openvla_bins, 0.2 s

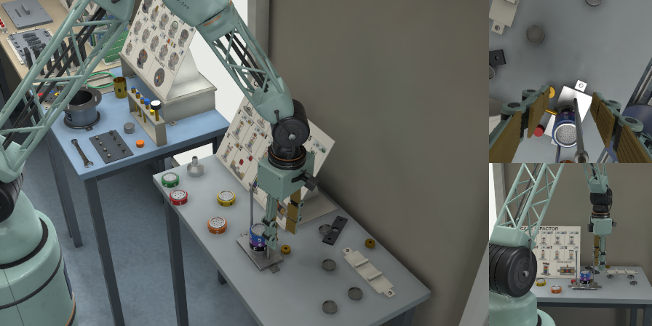R 96 178 1530, -1 79 62, -71 43 -56, 67. Camera 2047, 0 -79 -61

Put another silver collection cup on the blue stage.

151 137 129 128 128 128 72
